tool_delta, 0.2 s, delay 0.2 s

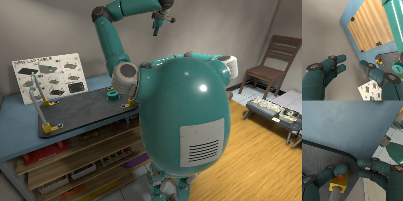R -93 587 902, -23 96 -15, 77 8 -63, 17, tips 0 -18 129, 12 17 131, -12 17 131. L 22 162 1022, -19 65 73, -16 71 -68, 27, tips 0 23 145, 12 -21 147, -12 -21 147. Base. Camera 1466, -1 54 84, 100 1 0

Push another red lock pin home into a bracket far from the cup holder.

R510489491500500500501t500499500i500500500m500500500 L500500500i500500500m500500500 B500500500
